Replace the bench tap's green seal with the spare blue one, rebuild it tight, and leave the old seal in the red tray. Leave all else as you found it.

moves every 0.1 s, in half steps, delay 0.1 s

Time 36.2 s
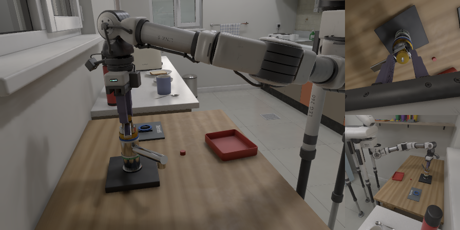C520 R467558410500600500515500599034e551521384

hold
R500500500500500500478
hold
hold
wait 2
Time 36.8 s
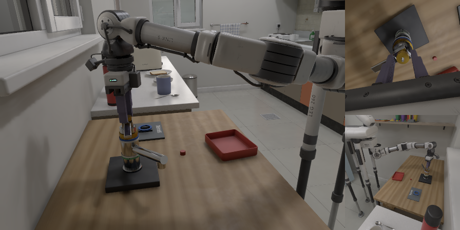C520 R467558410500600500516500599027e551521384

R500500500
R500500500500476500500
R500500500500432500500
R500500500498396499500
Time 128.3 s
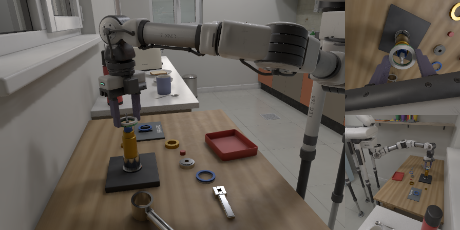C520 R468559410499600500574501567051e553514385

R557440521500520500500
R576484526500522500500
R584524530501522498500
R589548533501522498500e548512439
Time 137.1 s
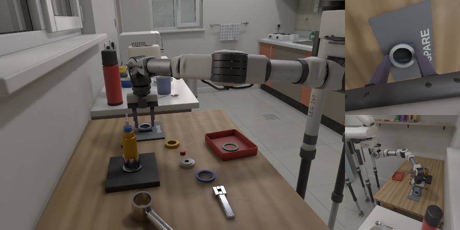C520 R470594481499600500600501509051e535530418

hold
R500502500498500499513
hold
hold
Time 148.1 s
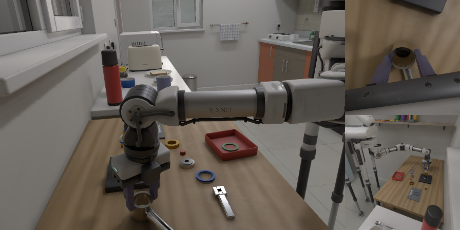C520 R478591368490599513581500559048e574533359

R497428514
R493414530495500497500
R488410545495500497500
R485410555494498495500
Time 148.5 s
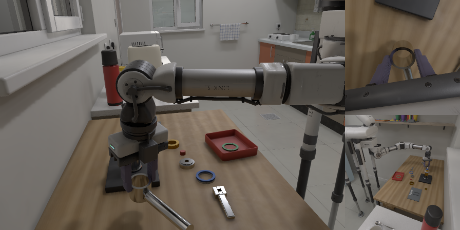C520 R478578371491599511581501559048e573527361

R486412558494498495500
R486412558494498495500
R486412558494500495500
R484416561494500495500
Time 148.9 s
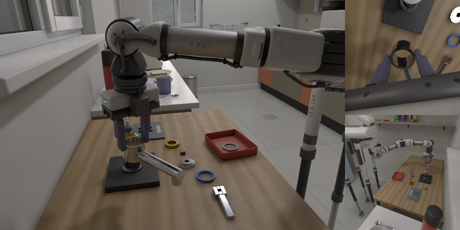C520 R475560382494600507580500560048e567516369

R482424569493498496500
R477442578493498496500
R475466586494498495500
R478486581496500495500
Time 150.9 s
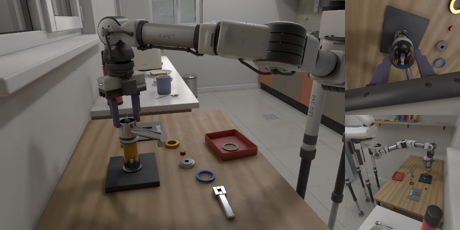C520 R467562410500600500580500560048e553514385

R500522500
R501526498
R501528498
R500524500
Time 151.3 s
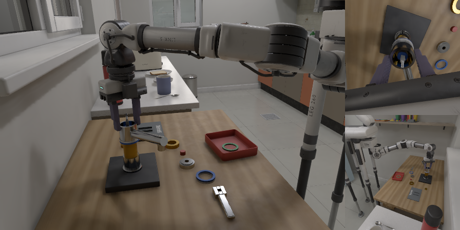C520 R467564410499600499580501560048e553516384

hold
hold
R500532500
R500550500
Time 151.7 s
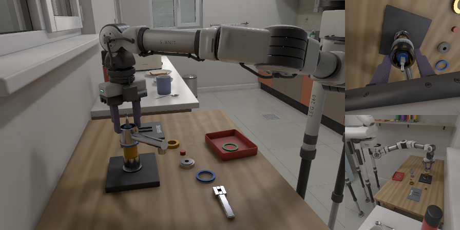C520 R467565410500600499580501560048e553516384

R500558500
R500552500
R500548500
R500544500
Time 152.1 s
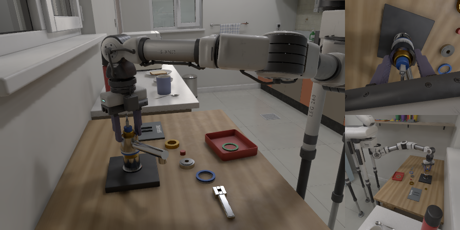C520 R467572410500600500580501560048e553519382

R500534500
R500524500
R500514500
R500504500
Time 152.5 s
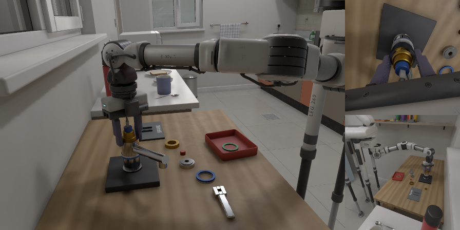C520 R467575410499600499580501560048e553520382

R500500500
hold
hold
R500502500500500500518
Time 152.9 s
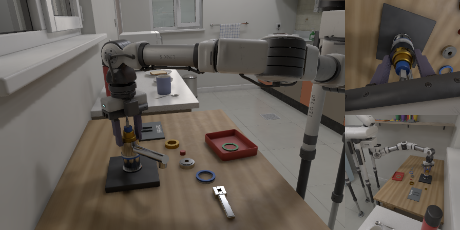C520 R467575410500600500580500560048e553520382

hold
hold
hold
hold
hold
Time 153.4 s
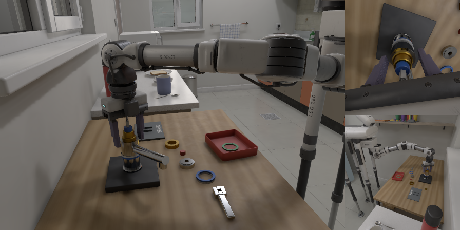C520 R467575410500600500580500560066e553520382

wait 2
R500490500
R500472500
R500446500500502500500
R500420500500504500500
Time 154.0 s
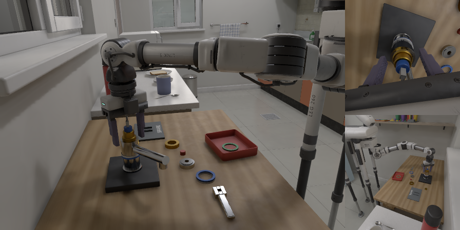C520 R467572410500600500580500560066e553519382

R500410500500506500500
R503416499500506500500
R513444498500506500500
R528480494e521492477
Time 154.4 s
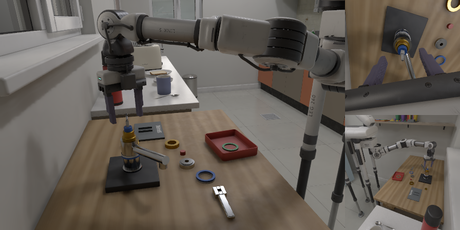C520 R468556410500600500582500557066e553512386

R547518488500504500500
R565548484500506500500
R578562484500508500500
R583568484500508500500
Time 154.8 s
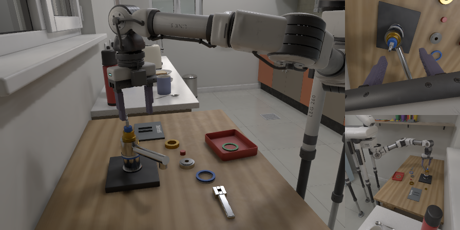C520 R476557408500600499584501554066e560511377

R584570485501508498500
R584570485501508498500
R583570483500506500500
R583570483502506501500
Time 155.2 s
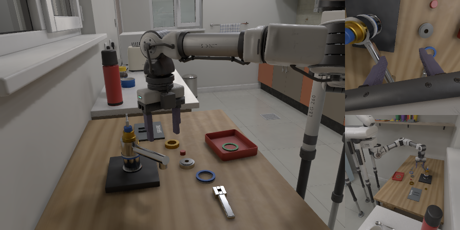C520 R493572405500600499587501549066e574515364

R583568483503508499500e564530455
R581566483501508498500e561532460
R570558487501506498500
R552544491500504500500
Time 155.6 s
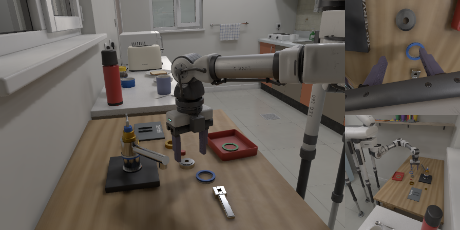C520 R510586401500600500589500545066e587520354

R532526494
hold
R503502499
hold
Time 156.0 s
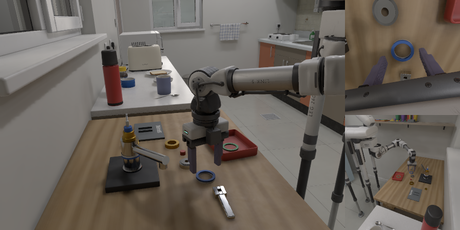C520 R518592400500600499590501543066e593522351

hold
R500518500
R501536498
R501540498
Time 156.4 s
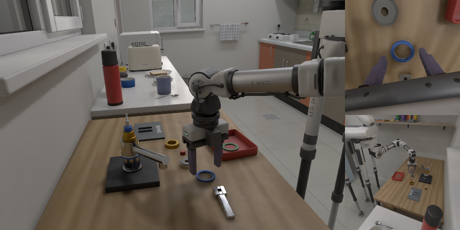C520 R518595400500600500590500543066e593523351

R500530500
R500516500
R500506500
hold
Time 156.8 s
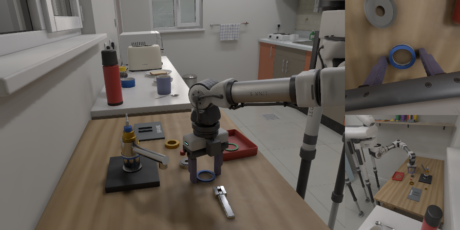C520 R518600399500600500590500543066e592526351

hold
R500500500501500498460
R500500500501500498460
R500500500500500500460
hold
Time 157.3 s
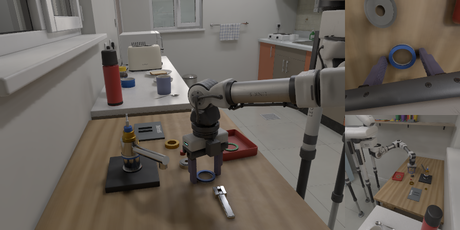C520 R518600399500600500590500543066e592526351

hold
R500500500500500500460
R500500500500500500490
R500500500500500500490
R500490500500500500490
R500474500
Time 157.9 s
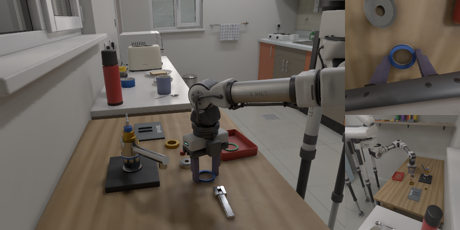C520 R518600399500600500590500543051e592526351

R490452502500502500500
R478428504500506500500
R458414507500508500500
R440412512500508500500
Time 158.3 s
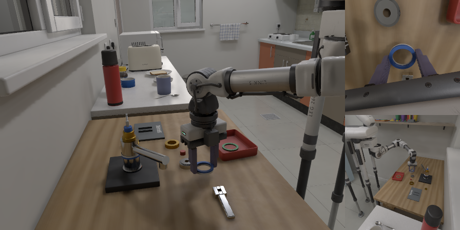C520 R516591400500600500591500542051e592522352

R429414515500508500500
R427414514500508500500
R427414514500506500500
R429414515500506500500
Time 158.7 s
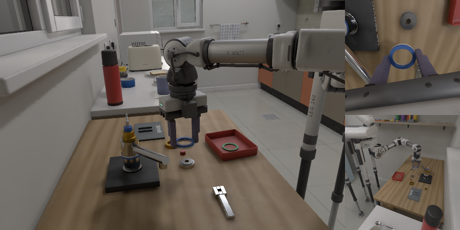C520 R503573403500600500593500536051e582515359

R425418515500508500500e437480553
R419424517499508502500e434484558
R411442519499508502500
R404464520499508502500
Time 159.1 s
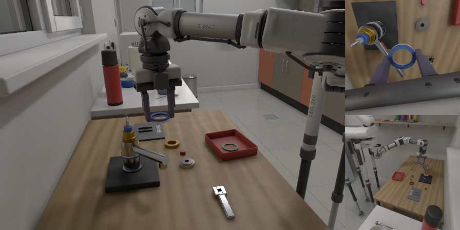C520 R487555406500600501595499531051e569510370

R410486516497506501500
R428498512497504501500
R455500508
hold
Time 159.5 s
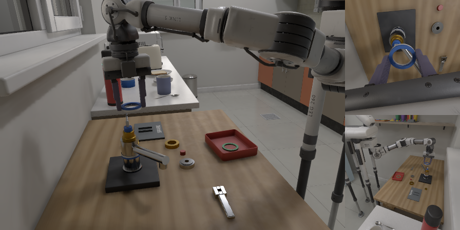C520 R470550410500600500596500527051e554511385

hold
R501502498500500500500
hold
R500512500
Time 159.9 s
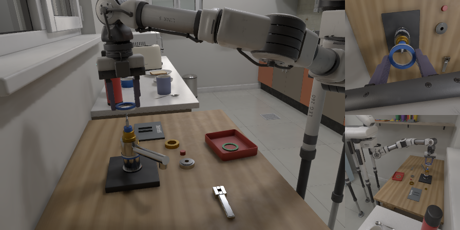C520 R468550410500600500596501527051e553511387

R498532499
R498556499
R499576502
R500574500
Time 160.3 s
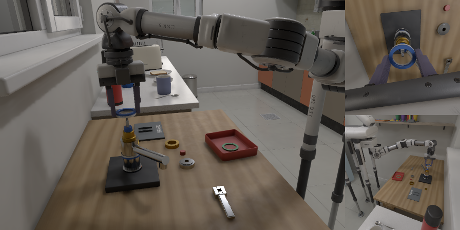C520 R467556410500600500596500527051e553514386

R500556500
R500536500
R500524500
R500520500
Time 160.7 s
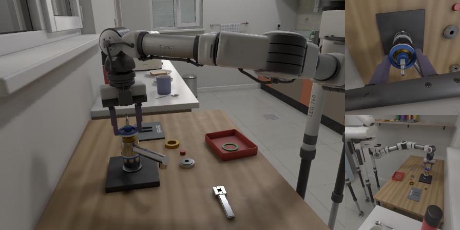C520 R467568410500600500596500527051e553519383

R500522500
R500526500
R500526500
R500530500
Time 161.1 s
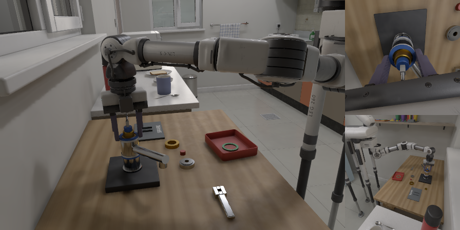C520 R467572410499600500596501527051e553520382

R500528500501500498500
R500522500
R500510500
R500504500
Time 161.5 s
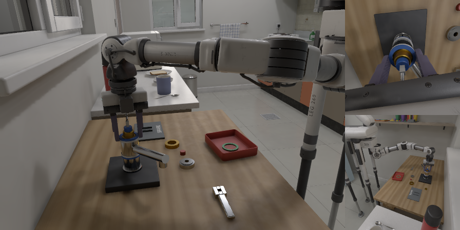C520 R467572410499600500596501527051e553521382

R500502500
hold
hold
R500502500501500498514
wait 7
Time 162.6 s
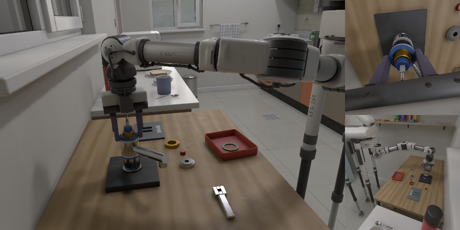C520 R467572410499600500596501527051e553521382

hold
R500500500
R500488500
R500468500
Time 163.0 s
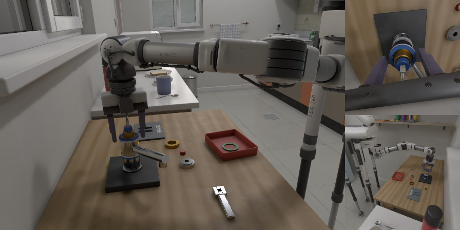C520 R467572410500600500596500527065e553521382

R500440500
R500416500
R503414504
R507434508
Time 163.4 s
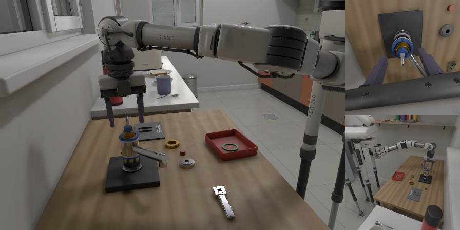C520 R467559410500600501596500527065e553516384

R516474522
R526516536
R538550553
R545566564
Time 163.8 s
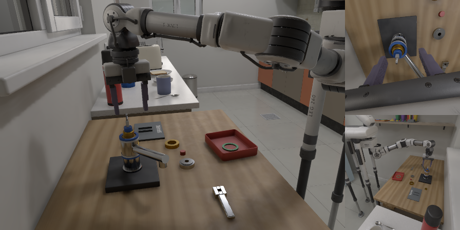C520 R471556416500600500596500527065e554512384

R551572572500502500500
R552574572e506526480
R552576572
R552576572
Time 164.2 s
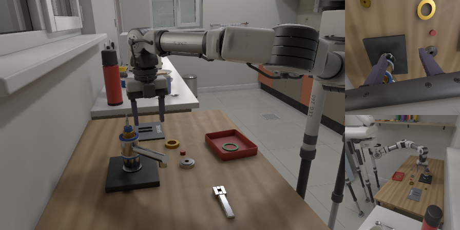C520 R482571430500600500597500526065e556516380

R551574572
R551572572
R543562561
R532548546
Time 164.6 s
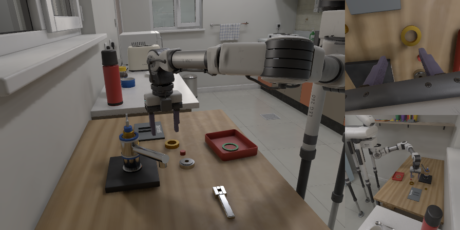C520 R492586444500600500597500526065e555520379

R521530529
hold
hold
hold
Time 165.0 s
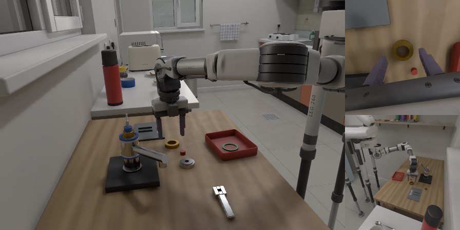C520 R496591449500600500597500526065e553523380

hold
R500512500500500500497
R500524500
R500532500
R500532500
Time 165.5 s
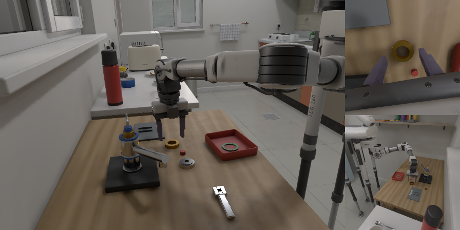C520 R496594449500600500597500526062e553525380

R500526500
R500518500
R500508500
hold
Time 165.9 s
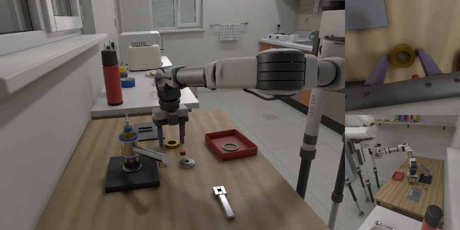C520 R496599449500600500597500526062e552526380

hold
R500500500500500500460
R500500500500500500460
R500500500500500500460
hold
R500500500500500500460
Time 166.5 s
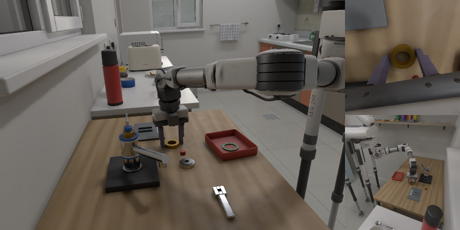C520 R496599449500600500597500526049e552527380

R500500500500500500490
R500498500500498500490
R500484500500496500490
R499464497500494500500
R492438489500486500500
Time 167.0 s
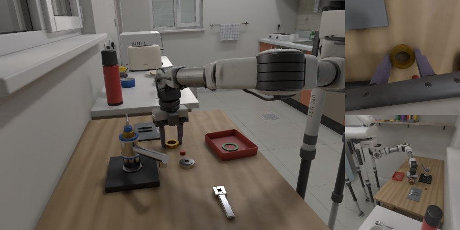C520 R496598449500600500596500527048e552526380

R483420476500478500500
R472412463500474500500
R467412451500472500500e516466495
R461412446500470500500e511468501
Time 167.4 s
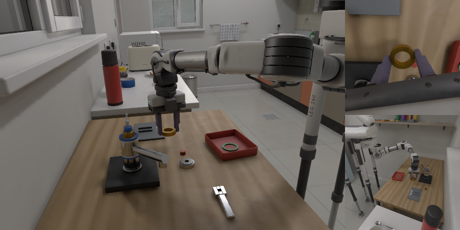C520 R493584445500600500592500540048e555519380

R460412443500470500500e510468503
R459412445498472499500
R459414445498472499500
R456420441499470502500
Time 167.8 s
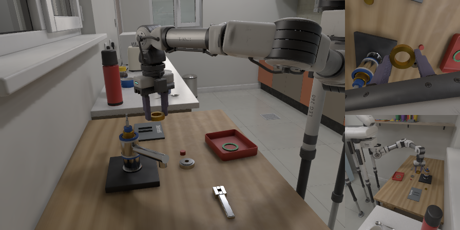C520 R485565434500600500582500558048e557512380

R452430432499470502500
R447454425500470500500
R445476424500472500500
R453494435500478500500
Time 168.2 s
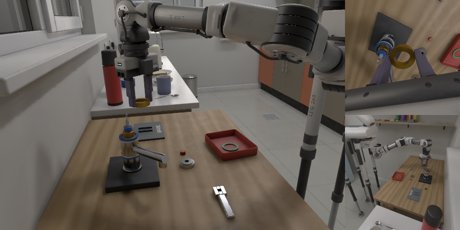C520 R475551420500600500568500574048e556507384

R466498453499484502500
R483500476497492501500
R495500493
hold
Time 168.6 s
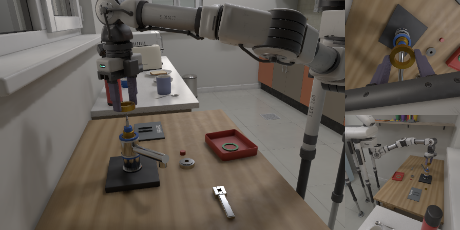C520 R467550410500600500558500581048e553509388

hold
R500520500
R500542500
R500562500
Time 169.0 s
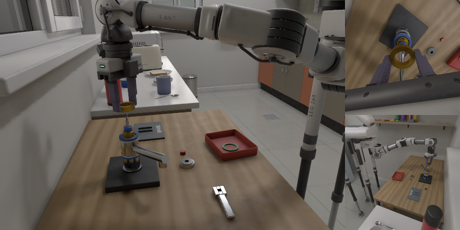C520 R467551410500600500558500581048e553509387

R500566500
R500554500
R500534500
R500520500
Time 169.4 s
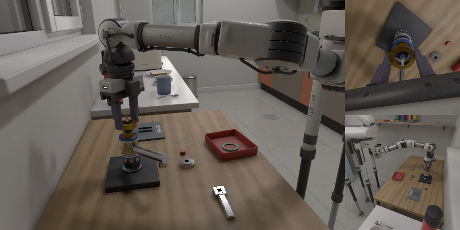C520 R467564410500600500558500581048e553514384

R500516500
R500516500
R500512500
R500508500
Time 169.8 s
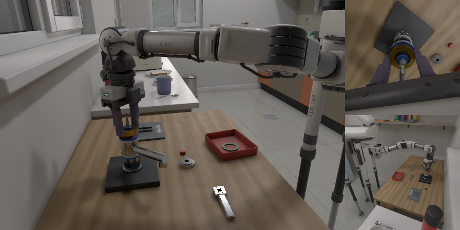C520 R467568410500600500558500581048e553516383

R500506500
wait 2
R500506500500546500500
R500506500500592500500
R500506500500616500500
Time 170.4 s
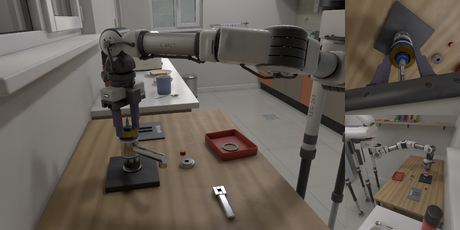C520 R467568410500600500566500575048e553516383

R500506500500618500500
R500506500500620500500
R500506500500620500500
R500506500502620501500
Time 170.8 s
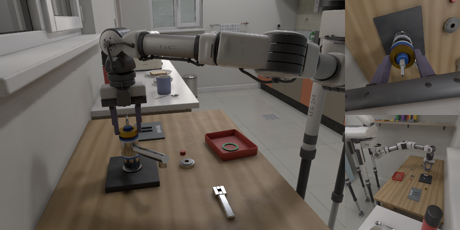C520 R467568410500600500600500503048e553519383

R500506500502620501500
R500506500500620500500
R500506500500618500500
R500506500500618500500
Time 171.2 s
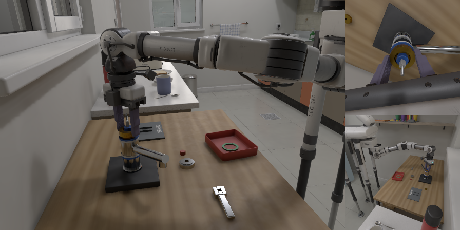C520 R467568410500600500569500428048e553521382

R500506500500620500500
R500506500500620500500
R500506500500620500500
R500506500500620500500
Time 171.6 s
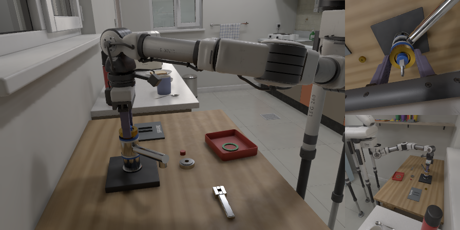C520 R467568410499600500494500400048e552522382

R500506500501620498500
R500506500501618498500e496520500
R500506500500618500500
R500506500500620500500
